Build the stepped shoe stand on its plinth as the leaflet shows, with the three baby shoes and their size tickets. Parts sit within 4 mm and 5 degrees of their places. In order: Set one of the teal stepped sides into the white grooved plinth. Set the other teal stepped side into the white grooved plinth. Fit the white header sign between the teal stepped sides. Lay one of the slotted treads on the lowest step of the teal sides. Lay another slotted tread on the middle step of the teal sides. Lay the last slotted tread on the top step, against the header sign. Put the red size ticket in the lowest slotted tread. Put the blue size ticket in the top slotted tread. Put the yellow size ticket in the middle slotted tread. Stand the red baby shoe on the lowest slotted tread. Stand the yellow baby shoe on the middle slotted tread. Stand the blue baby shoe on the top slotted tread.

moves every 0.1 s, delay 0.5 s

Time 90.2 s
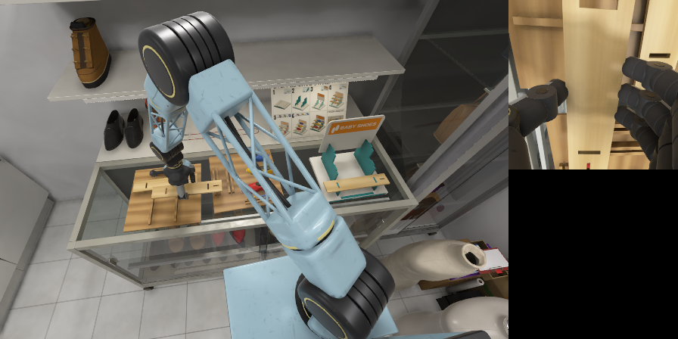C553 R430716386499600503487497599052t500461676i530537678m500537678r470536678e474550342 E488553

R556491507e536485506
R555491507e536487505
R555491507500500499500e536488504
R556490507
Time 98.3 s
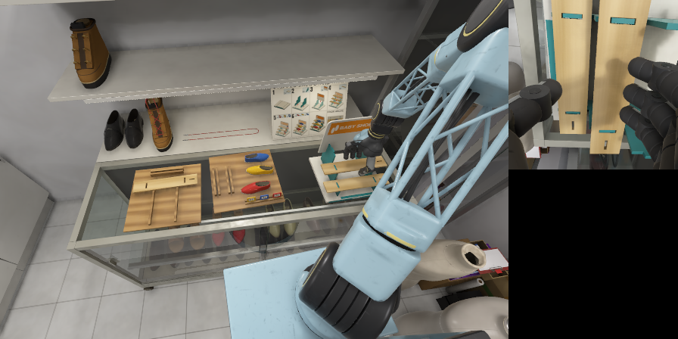C553 R610698403498600503484497599066t500454676i530544678m500543678r470544678e595534338 E488553

R444505499
R444506499501500501500
R444505499
R444505499
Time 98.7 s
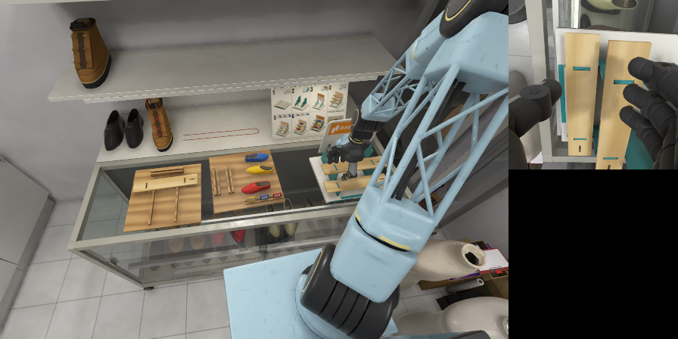C553 R589697397499600503484497599066t500454676i530544678m500543678r470544678e583527337 E488553

R444505500
R444506500
R444505500
R444505501501500500500
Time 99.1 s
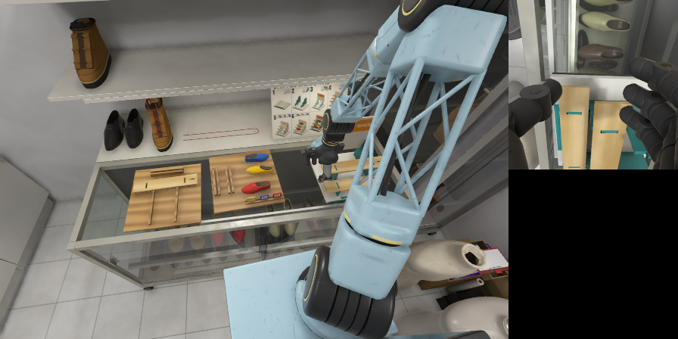C553 R565700396499600504484496599066t500454676i530544678m500543678r470544678e569526342 E488553

R444505501
R444506500
R444505500
R445505501
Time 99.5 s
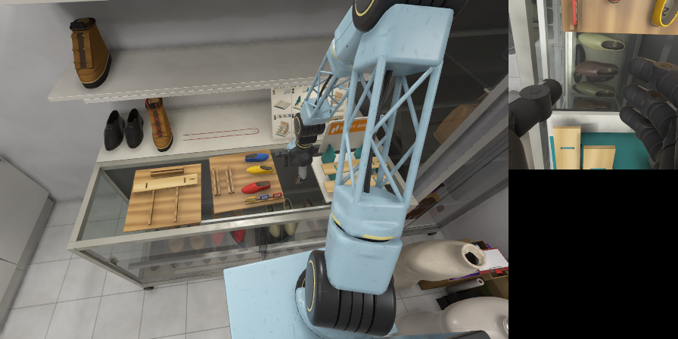C553 R542702396499600504484496599066t500454676i530544678m500543678r470544678e553527346 E488553

R445505502501500501500
R444505501
R444504502
R444505501501499500500
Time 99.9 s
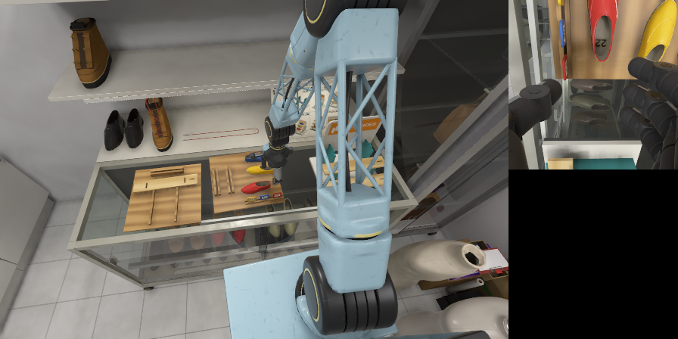C553 R518704397499600505484495599066t500454676i530544678m500543678r470544678e535528349 E488553

R445506501e466511498
R444505502
R445504502
R444504502501500501500
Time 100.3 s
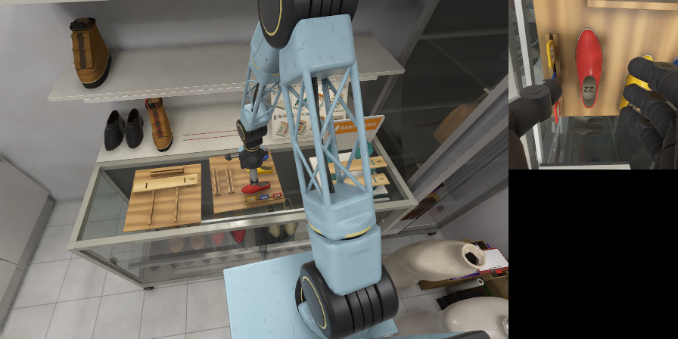C553 R495706398499600505484495599066t500454676i530544678m500543678r470544678e519532349 E488553

R444505502
R445505503
R445505503501500500500
R445504503
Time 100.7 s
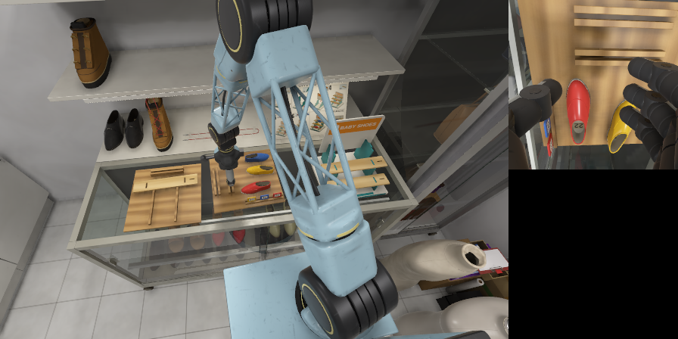C553 R471709399499600506483494598066t500454676i530544678m500543678r470544678e504536349 E488553

R444505503
R444505503501500501500
R445505503
R445504504
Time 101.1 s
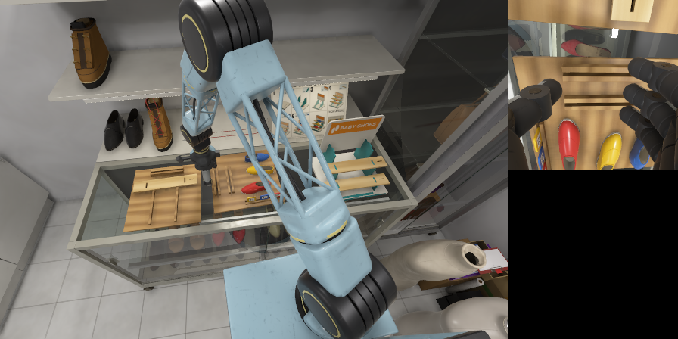C553 R448711400499600506484493598066t500454676i530544678m500543678r470544678e489543347 E488553

R446504505
R449503506
R454503505
R465502504
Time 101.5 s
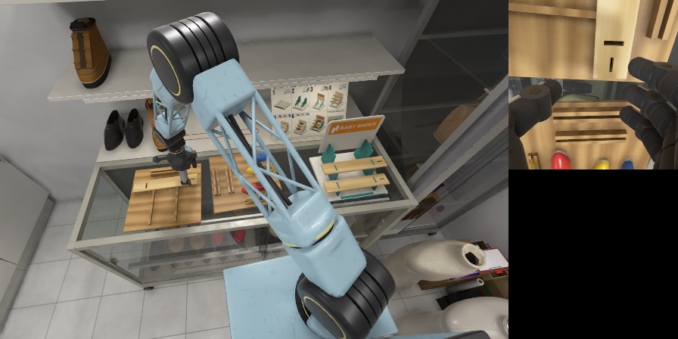C553 R425713402499600507484493598066t500454676i530544678m500543678r470544678e476551345 E488553

R477501503
R489500502501500501500
hold
hold
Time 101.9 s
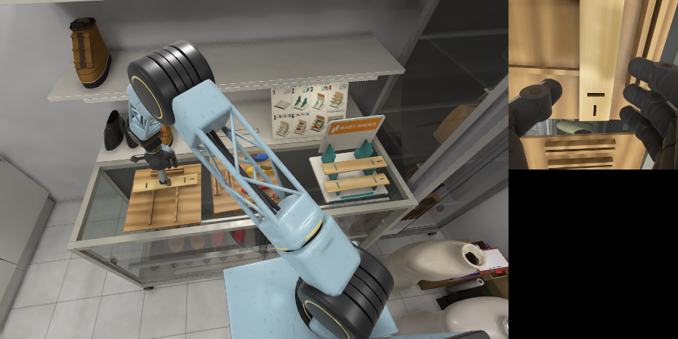C553 R402715404499600507484493598066t500454676i530544678m500543678r470544678e465562344 E488553

hold
hold
hold
R500508500
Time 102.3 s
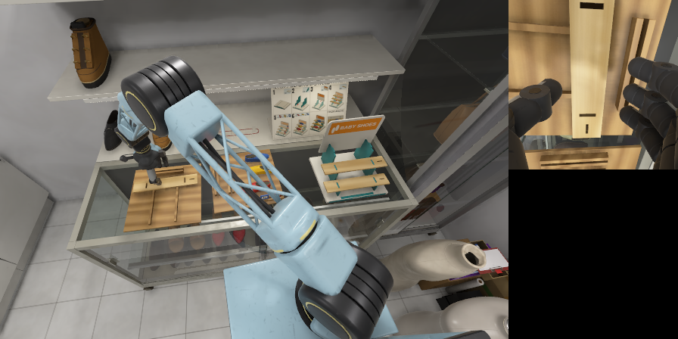C553 R394715405499600508484492598066t500454676i530544678m500543678r470544678e459568343 E488553

R500518500
R500528500
R500531500
R501528500
R501524500
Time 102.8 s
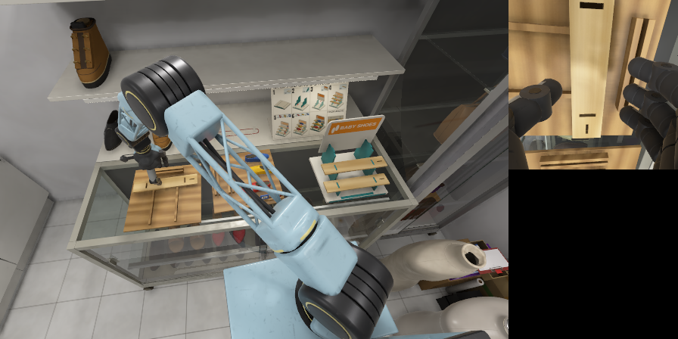C553 R394715405499600508484492598066t500454676i530544678m500543678r470544678e459568343 E488553

R500519500
R500516500
R500508500
R501503500
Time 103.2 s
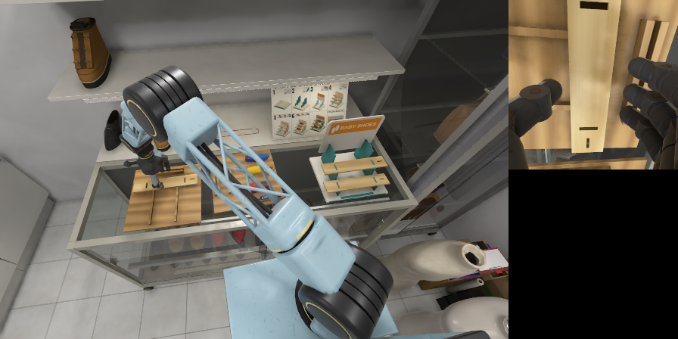C553 R394725405499600508484492598066t500454676i530544678m500543678r470544678e457575345 E488553

hold
hold
Rt500502500i500498500m500498500r500498500
Rt500505500i500495500m500495500r500495500
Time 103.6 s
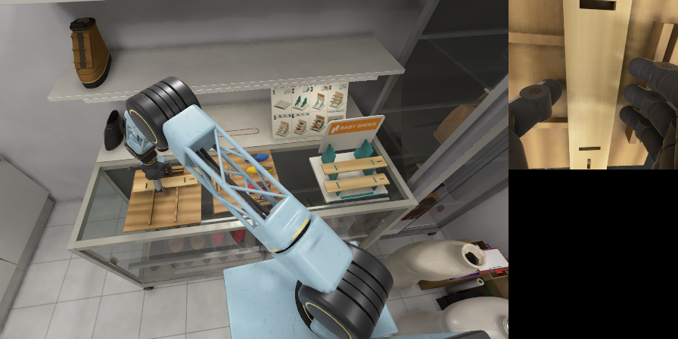C553 R394734405499600508484492598066t500454676i530544678m500543678r470544678e455581346 E488553

Rm500495500r500495500
Rt500505500i500495500m500495500r500494500
Rt500505500i500495500m500495500r500494500
Rt500505500i500495500m500494500r500494500
Rt500500499i500495500m500499500r500500499
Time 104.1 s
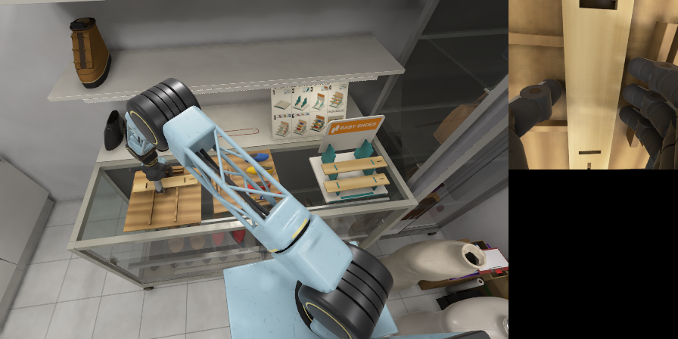C553 R394735405499600508484492598065t500455676i530543678m500543678r470543678e455581347 E488553

Rt500510498i500496499m500496499r500495499
Rt500520495i500492498m500491498r500490498
Rt500529492i500488497m500486497r500486497
Ri500487497r500486497
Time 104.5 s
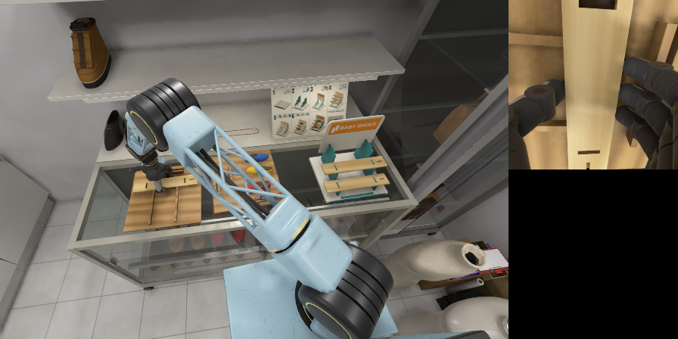C553 R394735405499600508484492598055t500459676i530538678m500537678r470537679e455581347 E488553

Ri500486497m500485497r500485497
R500498500t500527492
R500493500
R500487500
R501481500
R501478500
R500480500
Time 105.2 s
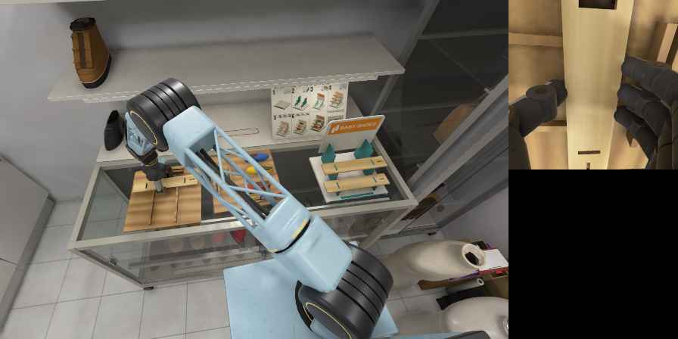C553 R394735405499600508484492598052t500461676i530536678m500536678r470536678e455581347 E488553

R500485500
R500492500
hold
hold
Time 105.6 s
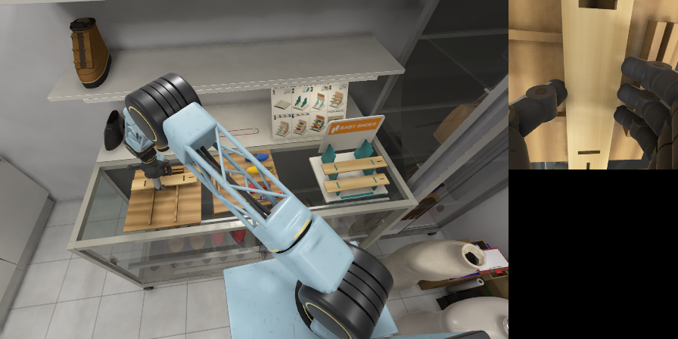C553 R394729405498600508484491598052t500461676i530536678m500536678r470536678e456578346 E488553

hold
R510498498
R522496496
R536493495501500500500
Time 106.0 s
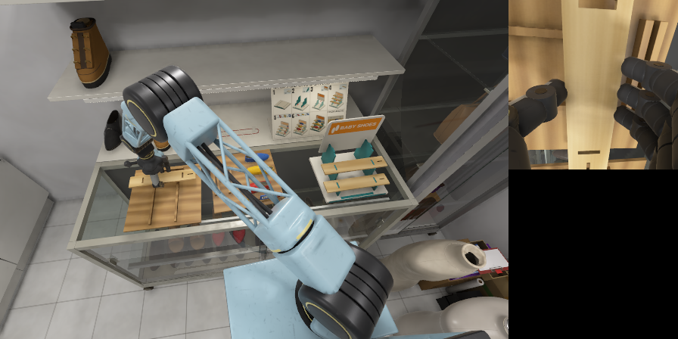C553 R394724405498600508484492598052t500461676i530536678m500536678r470536678e457573345 E488553

R545491493
R551491492501500500500
R554490494501500500500
R555490495501500500500e528471502
R556490495501500500500e529473502
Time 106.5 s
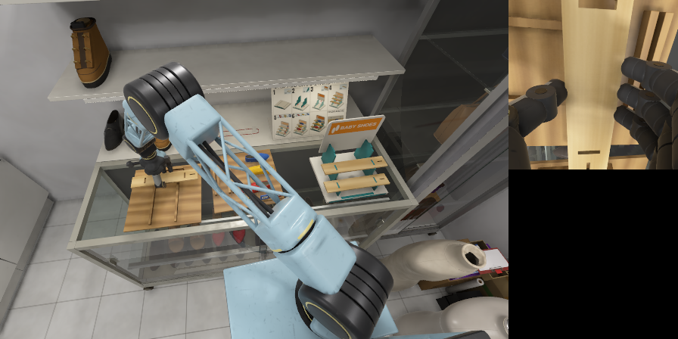C553 R398724405499600508484491598052t500461676i530536678m500536678r470536678e459571345 E488553

R556490496501500500500e528474500
R556489497502500499500e527476499
R555489497502500499500e528477500
R555489498501500500500e528479500
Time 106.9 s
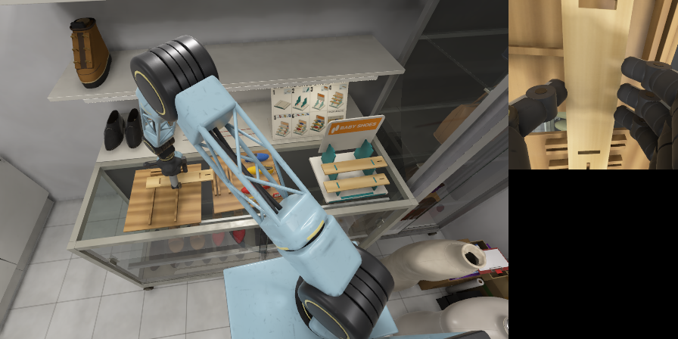C553 R418720402498599511484489598052t500461676i530536678m500536678r470536678e468558344 E488553

R555489499501500500500e529480500
R556489499502501500500e531481501
R556489499502501500500
R556489500502500500500
